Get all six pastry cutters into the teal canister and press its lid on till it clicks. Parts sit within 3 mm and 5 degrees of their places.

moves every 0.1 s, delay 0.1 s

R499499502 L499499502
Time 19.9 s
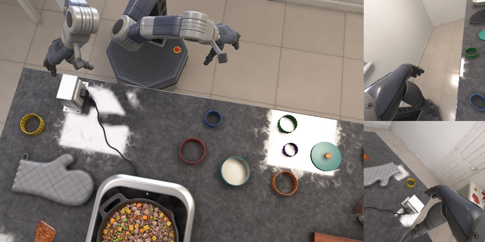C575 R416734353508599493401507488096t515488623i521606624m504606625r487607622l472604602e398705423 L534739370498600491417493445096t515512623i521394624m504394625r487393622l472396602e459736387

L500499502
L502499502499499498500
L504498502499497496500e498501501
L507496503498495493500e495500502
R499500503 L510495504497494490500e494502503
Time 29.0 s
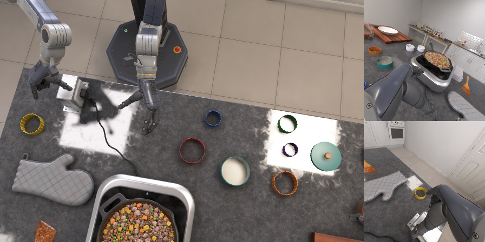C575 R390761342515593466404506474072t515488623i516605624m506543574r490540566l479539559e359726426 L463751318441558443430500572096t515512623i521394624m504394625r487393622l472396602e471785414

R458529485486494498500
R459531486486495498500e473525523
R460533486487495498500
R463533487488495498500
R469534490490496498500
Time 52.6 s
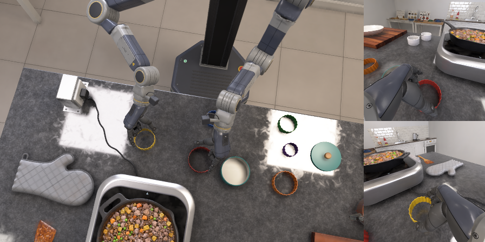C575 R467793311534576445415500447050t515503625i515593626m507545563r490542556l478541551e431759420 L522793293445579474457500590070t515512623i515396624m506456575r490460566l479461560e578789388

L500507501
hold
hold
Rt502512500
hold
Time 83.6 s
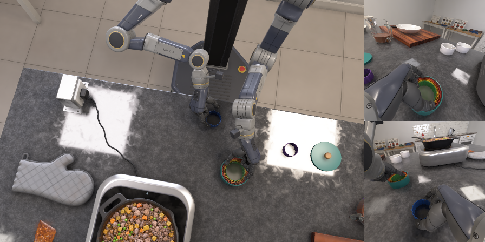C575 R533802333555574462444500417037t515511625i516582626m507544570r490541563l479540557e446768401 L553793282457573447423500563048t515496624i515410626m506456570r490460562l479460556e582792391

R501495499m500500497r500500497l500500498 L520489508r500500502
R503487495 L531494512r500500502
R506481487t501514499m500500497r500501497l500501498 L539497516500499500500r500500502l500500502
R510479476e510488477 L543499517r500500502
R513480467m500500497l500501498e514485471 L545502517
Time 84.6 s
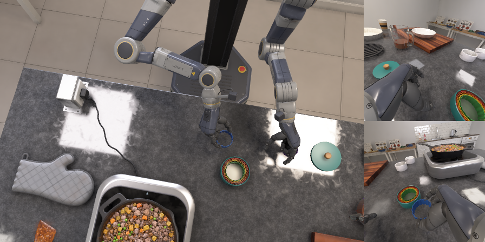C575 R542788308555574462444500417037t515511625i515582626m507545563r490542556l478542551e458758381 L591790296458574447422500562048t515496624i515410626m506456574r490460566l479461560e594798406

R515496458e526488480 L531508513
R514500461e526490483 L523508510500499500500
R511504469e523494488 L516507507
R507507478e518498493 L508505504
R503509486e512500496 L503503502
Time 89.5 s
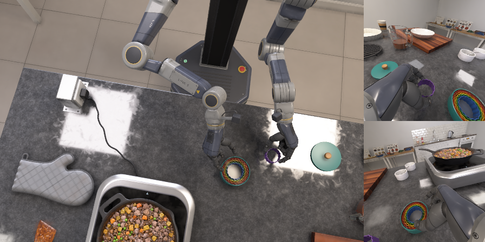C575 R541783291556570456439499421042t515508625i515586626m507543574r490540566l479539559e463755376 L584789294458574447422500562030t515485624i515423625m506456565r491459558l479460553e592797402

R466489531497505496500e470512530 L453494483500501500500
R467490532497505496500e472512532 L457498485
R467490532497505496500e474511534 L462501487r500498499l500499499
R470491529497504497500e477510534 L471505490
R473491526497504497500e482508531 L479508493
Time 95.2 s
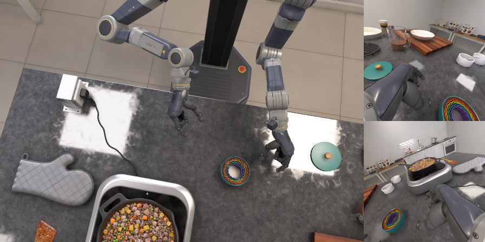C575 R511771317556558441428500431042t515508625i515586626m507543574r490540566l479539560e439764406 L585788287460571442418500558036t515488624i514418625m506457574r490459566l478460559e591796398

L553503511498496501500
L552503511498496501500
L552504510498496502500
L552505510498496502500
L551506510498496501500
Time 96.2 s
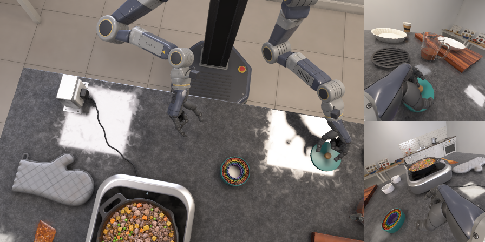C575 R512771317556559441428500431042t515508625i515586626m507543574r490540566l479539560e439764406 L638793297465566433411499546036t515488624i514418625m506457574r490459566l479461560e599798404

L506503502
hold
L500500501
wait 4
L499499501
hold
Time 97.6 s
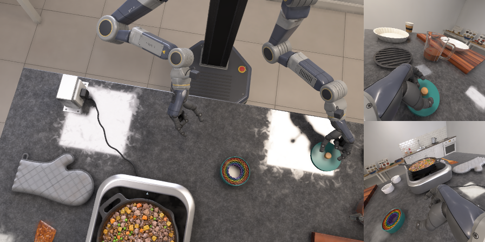C575 R511771317556559441428500431042t515508625i515586626m507543574r490540566l479539560e439764406 L641796297466565432411500545033t515486624i514420625m506457574r490459566l479461560e599798405

L500507502t500496500i500504500
L500507502t501499500i501503500
L500507501t501495499i501507499m500500499r500500498l500500499
L500507501t501500500i500502500m500499500r500501500l500499500
L500507501t500495499i500506499m500500499r500500499l500500499
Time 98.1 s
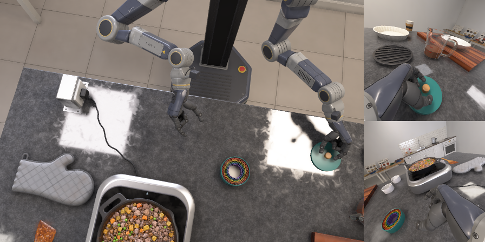C575 R511771317556559441428500431042t515508625i515586626m507543574r490540566l479539560e439764406 L641801298466566433411500545023t515481624i515427625m506457574r490459565l479461559e599799407

L500504501t499500501i499498501m500500501r500500501l500500501
Li500498500
hold
Lt500501500
Lt500495500i500504500
Lt500487500i500511500
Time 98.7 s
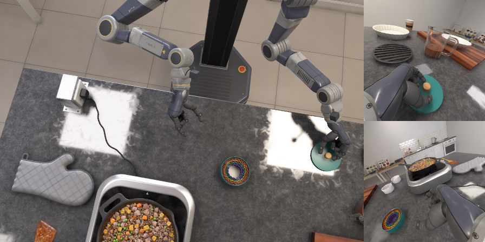C575 R511771317556559441428500431042t515508625i515586626m507543574r490540566l479539560e439764406 L641802298466566433411500545024t515480624i515426625m506457574r490460566l479461560e598799407

Li500511500
Lt500488500i500512500
Lt500499499i500501499
Lt501493497i501508497m500500498r500500498l500500498
Lt502485494i503515494m500500497r500500497l501500497
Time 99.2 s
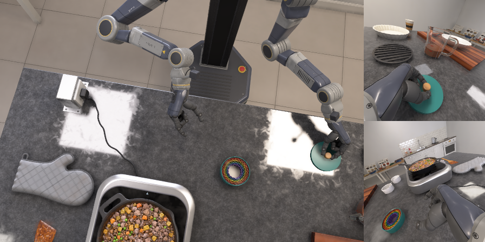C575 R512771317556559441428500431042t515508625i515586626m507543574r490540566l479539560e439764406 L642802298467566433411500545009t515470625i515435626m506457574r490460566l479461560e598799407

Lt502482493i503517494
L499498501t502481494i503518494m500500497r500500497l501499497
L495491500m500500497r500500497
L488485499500501500500m500500497l500500498
L477482497500502500500m500500497r500500497l500500498
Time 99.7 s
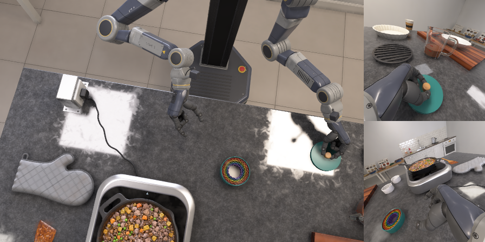C575 R512771317556559441428500431042t515508625i515586626m507543574r490540566l479539560e439764406 L640801297466566433411500545007t515469624i516436625m506456570r490460562l479460556e598799407

L466482495500503500500
L459483494500503500500m500500497r500500497l500499498
L456485494500503500500
L454488493500503500500m500500497r500499498l500499498
L453490493500504500500
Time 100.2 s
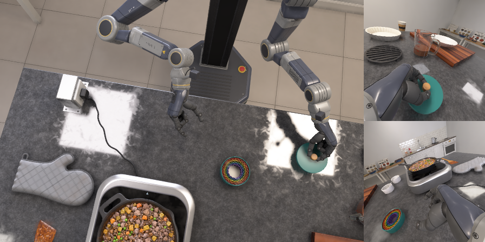C575 R511771317556559441428500431042t515508625i515586626m507543574r490540566l479539560e439764406 L619791294463566435413500550007t515469624i516436625m506456566r491460558l479459553e596798406

L453491493499504500500
L453492493500504500500m500499498r499499499l500499499
L453493493500504501500
L453493492500504501500
L453495493500504500500r500499499
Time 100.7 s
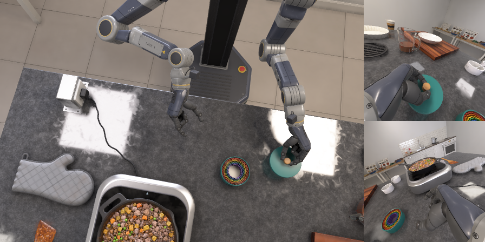C575 R511771317556559441428500431042t515508625i515586626m507543574r490540566l479539560e439764406 L595787290459566437417500555007t515469624i516436625m506455563r490458557l478458551e593798403

L453496493500504500500
L453498493500503500500
L453499493500503500500
L457501494500503500500
L463503494500503500500
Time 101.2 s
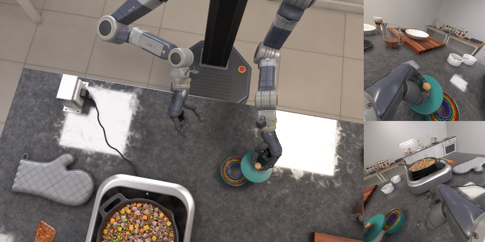C575 R511771317556559441428500431042t515508625i515586626m507543574r490540566l479539560e439764406 L568786285455566440420500560007t515469624i516436625m506455563r490458556l478458551e587795397

L471505496499503500500
L479507498
L489506499500501501500
L496504500
hold
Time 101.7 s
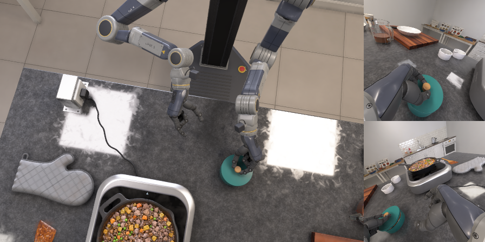C575 R511771317556558441428500431042t515508625i515586626m507543574r490540566l479539560e439764406 L553789282452566442423500564007t515469624i516436625m506455563r490458556l478458551e584793394

hold
hold
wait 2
L502500501
hold
L502499501
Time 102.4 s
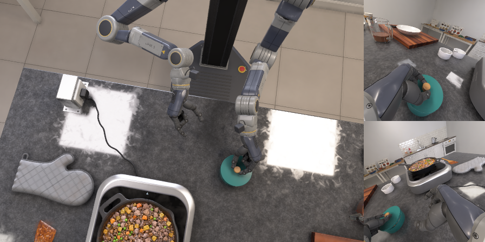C575 R511771317556558441428500431042t515508625i515586626m507543574r490540566l479539560e439764406 L553790282452566442423500564007t515469624i516436625m506455563r490458556l478458551e584793394

hold
Lt503482494r500499500
Lt504478492i503522492
L500500501500500499500t505467485i506532485
L500502501t505465483i506534483
L500506501t505464483i507534483
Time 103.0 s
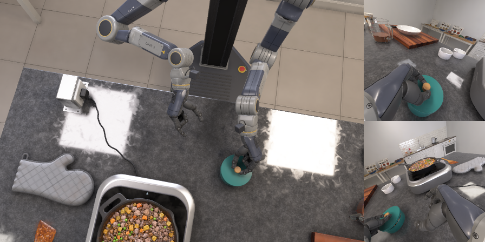C575 R511771317556558441428500431042t515508625i515586626m507543574r490540566l479539560e439764406 L553790282452566442423500564007t516469624i515437625m506455563r490457556l478458551e584793394

L500509501
L500509501t504465483
L501509501
L501509501
L501511501
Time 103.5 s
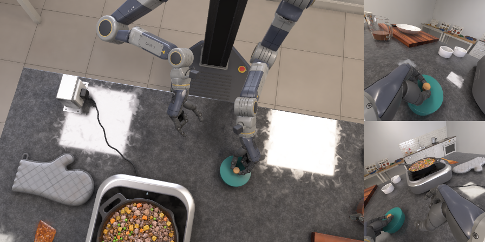C575 R511771317556558441428500431042t515508625i515586626m507543574r490540566l479539560e439764406 L553794282452566442423501564007t516468624i515437624m506455563r490457556l478458551e585794396

L501513501
L501515501
hold
L501515500
hold
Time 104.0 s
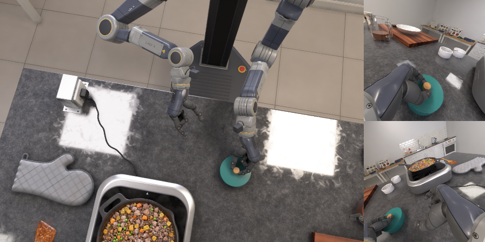C575 R511771317556558441428500431042t515508625i515586626m507543574r490540566l479539560e439764406 L553795282452565441423502564007t517468624i516437625m506455563r490457556l478458551e585794397

L501515501
hold
hold
L501511500t501481493i503519493
L501508500t500499500i500501500
L501505500t500501500i500499500
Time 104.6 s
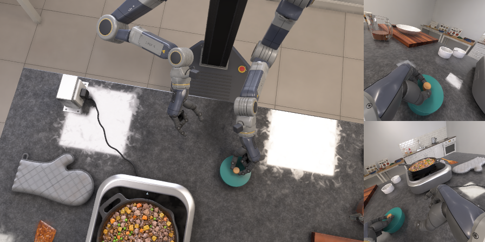C575 R511771317556558441428500431042t515508625i515586626m507543574r490540566l479539560e439764406 L553795282452565441423502564007t518468624i516437625m506455563r490457556l478458551e585794397

L501502501t499502500i499497500
L504494503t499503499i499496500
L508487506t498509500i499491501m500501503r500501502l500501501
L517480510499500501500t498511500i500491501m500501506r500500504l501502505
L525477515499501502500t498508500i500495500r500501505l500501503
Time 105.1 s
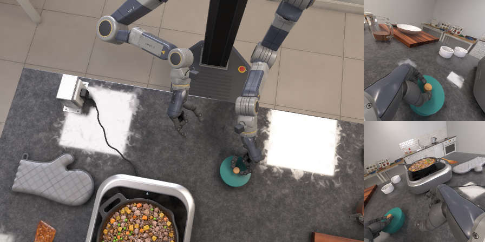C575 R511771317556558441428500431042t515508625i515586626m507543574r490540566l479539560e439764406 L555792284452566442423500564018t517476624i515429625m506456564r490457557l478459552e586795397

R501500502 L530477517499501502500m500500506r500501503l501502504
L533478518499501502500t499500501m500500506r500503504l501502503
L534481520499502502500i499499500l501502503
L534482520r500501504l500500502
L532484519499501501500m500500501
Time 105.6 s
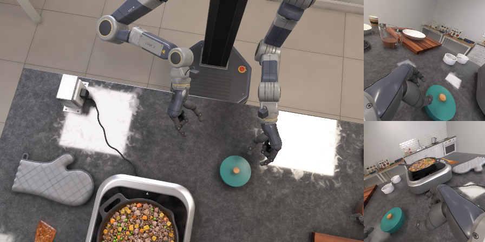C575 R511771317556558441428500431042t515508625i515586626m507543574r490540566l479539560e439764406 L571781292449563442424499565025t515481625i515426625m506457573r490460563l479462557e590797402

L529488517499501502500l500500501
L524493514499501502500r500500501l500500502
L519497511499501501500
L511500507
L505502503
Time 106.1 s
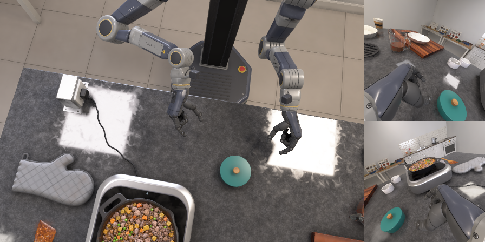C575 R511771317556558441428500431042t515508625i515586626m507543574r490540566l479539560e439764406 L585776301446561442426498567025t515481625i515425625m507457574r490460566l479461559e594798407

hold
hold
hold
hold
hold
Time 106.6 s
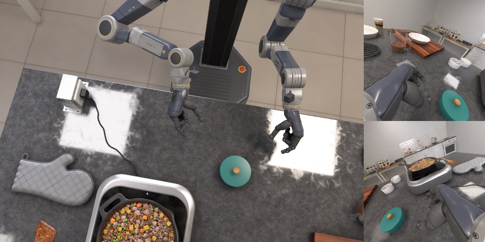C575 R511771317556559441428500431042t515508625i515586626m507543574r490540566l479539560e439764406 L586776301446561442426498567025t515481625i515425625m507457574r490460566l479461560e594799408

hold
L500500501
hold
hold
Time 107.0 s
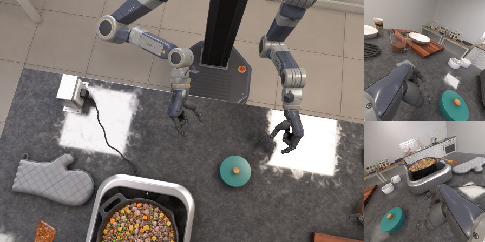C575 R511771317556558441428500431042t515508625i515586626m507543574r490540566l479539560e439764406 L586776301446561442426498567025t515481625i515425625m507457574r490460566l479461560e594799408

hold
hold
hold
hold
hold
hold
hold
hold
hold
hold
hold
hold
hold
R500499501
done
